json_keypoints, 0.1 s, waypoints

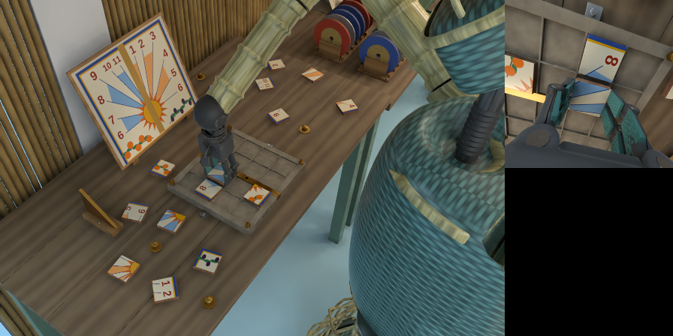R 612 79 54, 2 -10 -100, 98 19 0, 56. Base. Camera -109 682 1095, 47 -48 -74, -71 -71 0
{"arm": {"points": [609.6, 90.1, 173.4, 574.3, 71.6, 54.0, 648.7, 85.7, 53.9]}, "base": [0.0, 0.0, 0.000]}

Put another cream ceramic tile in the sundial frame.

{"arm": {"points": [608.9, 90.4, 163.9, 575.2, 72.3, 44.5, 646.7, 85.9, 44.4]}, "base": [0.1, 0.0, 0.000]}
